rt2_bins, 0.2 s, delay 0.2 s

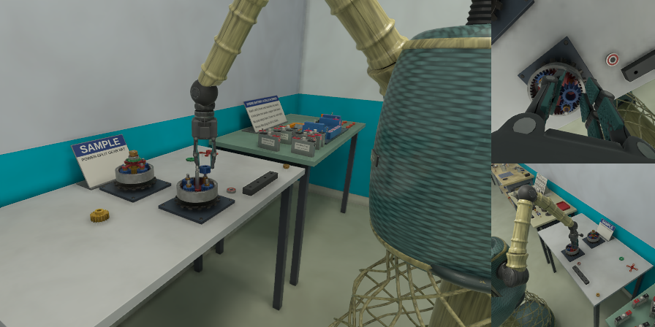R 684 -215 140, 0 0 -100, -96 -29 0, 36. Base. Camera 385 744 483, 15 -93 -33, -98 -17 3

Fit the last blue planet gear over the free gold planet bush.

0 128 128 124 128 128 128 255 128 128 128
